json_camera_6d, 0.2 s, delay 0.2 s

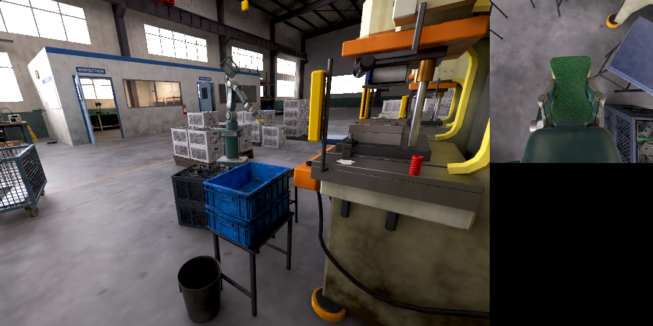R 181 -493 2267, 70 71 3, -25 29 -92, 43. Base. Camera 1174, -4 -96 -29
{"arm": {"position": [0.181, -0.493, 2.267], "rotation": [0.667, -0.641, -0.379, -0.252, 0.285, -0.925], "gripper": 0.043}, "base": [0.000, 0.000, 0.000]}

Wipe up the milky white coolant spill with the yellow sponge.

{"arm": {"position": [0.181, -0.493, 2.268], "rotation": [0.667, -0.642, -0.379, -0.252, 0.285, -0.925], "gripper": 0.042}, "base": [-0.024, -0.003, 0.024]}
